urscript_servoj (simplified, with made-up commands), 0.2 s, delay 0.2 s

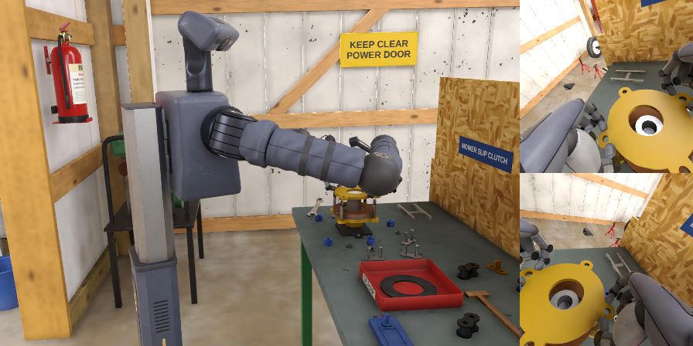R joints 72 41 -78 97 71 -51 35, 578 -79 128, -13 26 -96, 89 45 0, 12, tips 17 27 107, 18 65 110, 6 45 63, -10 42 56, -22 42 51. L joints 66 30 -79 118 30 -95 111, 514 49 126, 13 -27 -95, -90 -43 0, 12, tips 19 -27 107, 18 -64 110, 6 -45 63, -10 -42 56, -22 -42 51. Torso joints 768. Base. Camera -271 -1211 553, 36 90 -24, 92 -38 -3
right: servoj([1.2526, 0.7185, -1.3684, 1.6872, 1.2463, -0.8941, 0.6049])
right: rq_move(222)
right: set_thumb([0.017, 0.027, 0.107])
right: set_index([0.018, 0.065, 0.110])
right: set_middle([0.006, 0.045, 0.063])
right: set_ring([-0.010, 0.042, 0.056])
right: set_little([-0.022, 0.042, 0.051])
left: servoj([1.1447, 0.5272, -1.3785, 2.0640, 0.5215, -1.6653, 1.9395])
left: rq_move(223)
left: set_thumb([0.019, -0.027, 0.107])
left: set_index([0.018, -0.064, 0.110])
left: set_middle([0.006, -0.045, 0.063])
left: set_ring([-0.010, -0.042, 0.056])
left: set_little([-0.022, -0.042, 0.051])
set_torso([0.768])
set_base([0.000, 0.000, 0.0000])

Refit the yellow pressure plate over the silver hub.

right: servoj([1.2391, 0.7551, -1.3645, 1.7140, 1.2441, -0.8863, 0.6041])
right: rq_move(255)
right: set_thumb([0.021, 0.042, 0.099])
right: set_index([0.021, 0.045, 0.098])
right: set_little([-0.021, 0.041, 0.051])
left: servoj([1.1322, 0.5066, -1.3887, 2.0729, 0.5016, -1.6919, 1.9651])
left: rq_move(255)
left: set_thumb([0.020, -0.042, 0.100])
left: set_index([0.022, -0.045, 0.097])
left: set_ring([-0.011, -0.043, 0.056])
left: set_little([-0.021, -0.041, 0.052])
set_base([0.000, 0.000, 0.0001])
